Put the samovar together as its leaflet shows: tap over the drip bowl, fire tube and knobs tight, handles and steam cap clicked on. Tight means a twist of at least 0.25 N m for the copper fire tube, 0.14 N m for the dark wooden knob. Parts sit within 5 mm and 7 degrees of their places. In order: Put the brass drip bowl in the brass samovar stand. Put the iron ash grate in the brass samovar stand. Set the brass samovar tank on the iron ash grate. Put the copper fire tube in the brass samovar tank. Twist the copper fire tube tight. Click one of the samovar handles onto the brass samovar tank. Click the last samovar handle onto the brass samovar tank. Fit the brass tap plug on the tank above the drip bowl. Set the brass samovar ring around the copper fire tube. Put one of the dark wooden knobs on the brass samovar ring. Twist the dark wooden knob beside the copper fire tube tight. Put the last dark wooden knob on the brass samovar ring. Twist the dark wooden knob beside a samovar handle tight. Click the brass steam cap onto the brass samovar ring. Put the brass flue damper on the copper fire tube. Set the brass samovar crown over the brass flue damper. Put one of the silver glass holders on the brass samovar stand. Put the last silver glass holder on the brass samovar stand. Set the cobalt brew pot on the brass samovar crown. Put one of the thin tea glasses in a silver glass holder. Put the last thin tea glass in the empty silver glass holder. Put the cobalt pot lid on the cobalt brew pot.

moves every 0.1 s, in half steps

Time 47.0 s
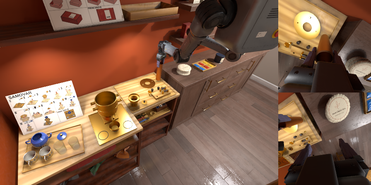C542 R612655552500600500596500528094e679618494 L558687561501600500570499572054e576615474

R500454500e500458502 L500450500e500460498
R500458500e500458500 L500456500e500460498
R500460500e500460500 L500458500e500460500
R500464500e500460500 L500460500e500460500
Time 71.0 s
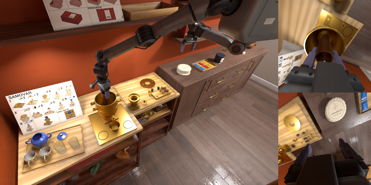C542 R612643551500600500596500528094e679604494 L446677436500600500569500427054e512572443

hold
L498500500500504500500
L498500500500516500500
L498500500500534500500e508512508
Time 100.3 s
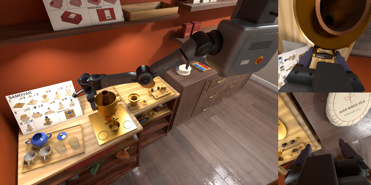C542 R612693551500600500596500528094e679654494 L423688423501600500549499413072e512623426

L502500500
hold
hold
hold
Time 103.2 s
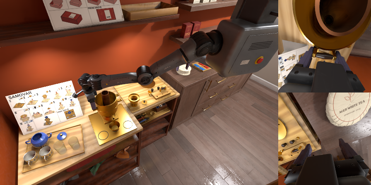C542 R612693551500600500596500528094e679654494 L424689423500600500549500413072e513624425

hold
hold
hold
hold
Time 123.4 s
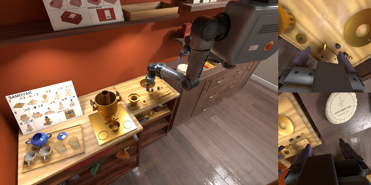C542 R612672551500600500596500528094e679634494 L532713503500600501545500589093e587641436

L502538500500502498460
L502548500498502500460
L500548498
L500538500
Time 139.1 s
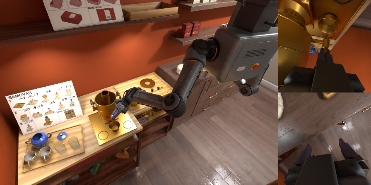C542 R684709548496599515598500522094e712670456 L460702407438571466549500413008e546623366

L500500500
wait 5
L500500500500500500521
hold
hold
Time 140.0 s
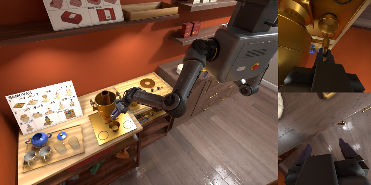C542 R684709548496599515598500522094e712670456 L460702407439571466549500413021e546623366

hold
hold
hold
L500490500
L500474500e529522499
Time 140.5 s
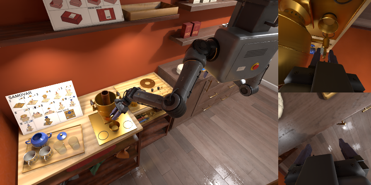C542 R684709548496599515598500522094e712670456 L460701407438571466549500413029e546624365

L500462500e541536500
L502458500e536536505
L514462510502500499500e536538511
L535474525503500495500
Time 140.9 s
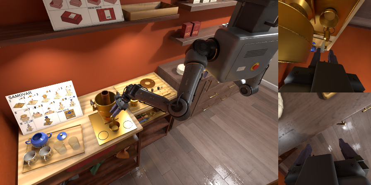C542 R684709548496599515598500522094e712670456 L461693408439572467549501413029e555632366

L560490542504500493500
L579504555505498489500
L590512562505498487500
L591518564507500489500
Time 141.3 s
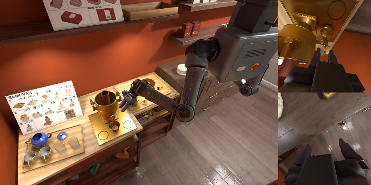C542 R684709548496599515598500522094e712670456 L477693419445578469549501413029e569650377

L592520562507500489500
L590520562505498487500
L591520566505498487500
L589520565507500489500
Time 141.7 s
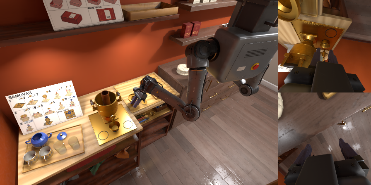C542 R684709548496599515598500522094e712670456 L498697433452583473550500413029e583658387

L584522566507500489500
L578522575507500487500
L569522587507500487500
L562524592505498487500
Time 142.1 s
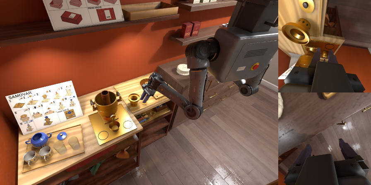C542 R684709548496599515598500522094e712670456 L515701450459589478550501413029e588662394

L550524595505498487500
L541522599507500487500
L534522603507500487500
L527522606507500487500
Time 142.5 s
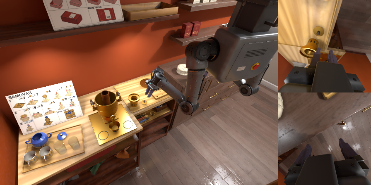C542 R684709548496599515598500522094e713670456 L525706472468593481550500414029e585668409

L520522608507500487500
L515520607507500489500
L510520608507500489500
L504520608509500488500
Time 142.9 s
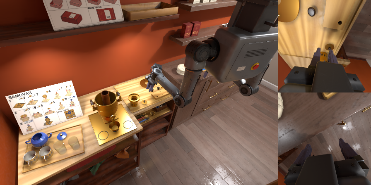C542 R684709548496599515598500522094e713670456 L528711496476596486550500414029e580671427

L500520609509500488500
L498520609507500489500
L496518608507500489500
L492518607509500488500
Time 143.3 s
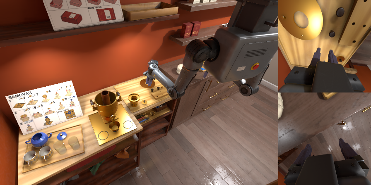C542 R684709548496599515598500522094e712670456 L528716520485598491551499414029e572670446

L488518606509500488500
L488518606507500489500
L485516608507500489500
L482516607509500488500
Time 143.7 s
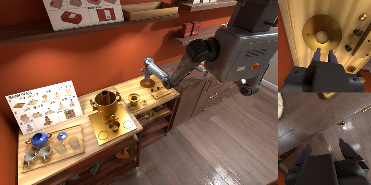C542 R684709548496599515598500522094e712670456 L525720544494600495551499414029e562662465

L483514593509500490500
L487510569506500493500
L492508541505500497500
L496504516
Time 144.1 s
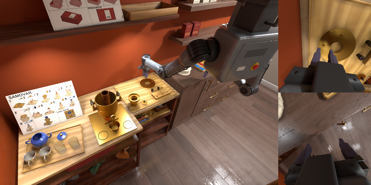C542 R684709548496599516598500522094e712670456 L522722560500600500551500414029e555652479

hold
hold
hold
L500500500500500498506
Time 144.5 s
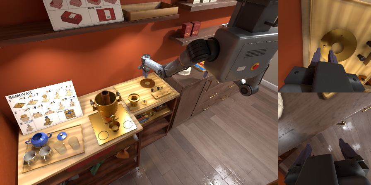C542 R684709548496599515598500522094e712670456 L522722560500600500551500414029e555652479

hold
hold
hold
hold
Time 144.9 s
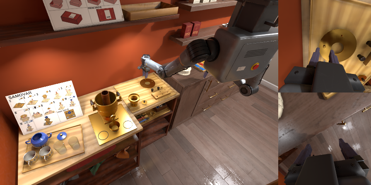C542 R684709548496599515598500522094e712670456 L522722560501600500551500414035e555652479

hold
L500508500
L500524502
L498536501
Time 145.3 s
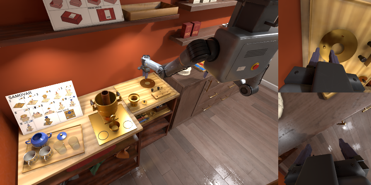C542 R684709548496599515598500522094e712670456 L522725560501600500551500414035e554651479

L498540500
L500538500
L500530500
L498516500
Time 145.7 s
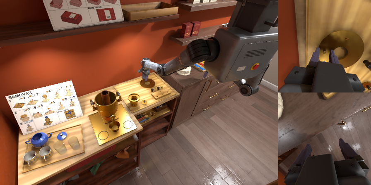C542 R684709548496599515598500522094e712670456 L522733560501600500551500414035e552649481

L498506500
hold
hold
L502500500500500500466
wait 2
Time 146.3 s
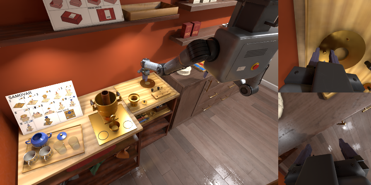C542 R684709548496599515598500522094e712670456 L522734560501600500551500414035e552649482

hold
hold
hold
hold
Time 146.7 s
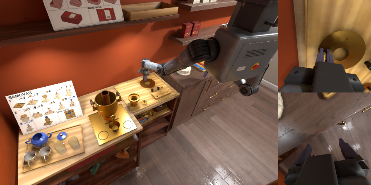C542 R684709548496599515598500522094e712670456 L522734560501600500551500414011e552649482

hold
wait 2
L488500489500486500500
L479500476500472500500
L475500469500466500500
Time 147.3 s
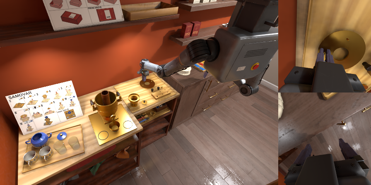C542 R684709548496599515598500522094e712670456 L519734557501600501562500422011e552651479

L473500468500464500500
L473500468500462500500
L475500467500464500500
L478500466500464500500
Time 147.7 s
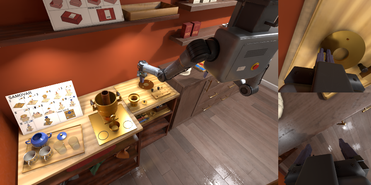C542 R684709548496599515598500522094e712670456 L514734549501600501582500442011e553655473

L478500466500464500500
L479500468500466500500
L483500471498472501500
L490500483498484501500
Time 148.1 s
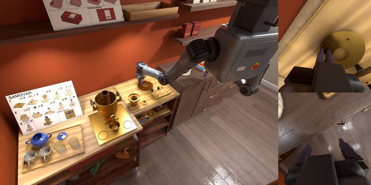C542 R684709548496599515598500522094e712670456 L510734543500600501593500463011e555659468

L498500493500494500500
hold
L500500500
L500500502500500500535
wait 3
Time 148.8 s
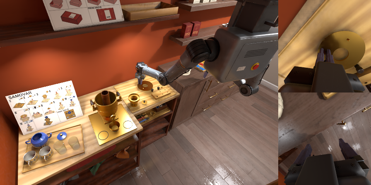C542 R684709548496599515598500522094e712670456 L509734543500600501593500464011e555659468

hold
hold
hold
L500500500
hold
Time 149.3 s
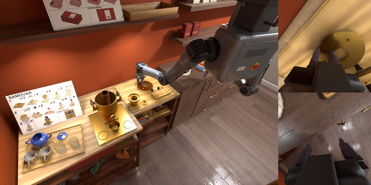C542 R684709548496599515598500522094e712670456 L509733543500600501593500464040e555659468

hold
hold
hold
L500500500499502498500
L494498500493502486500
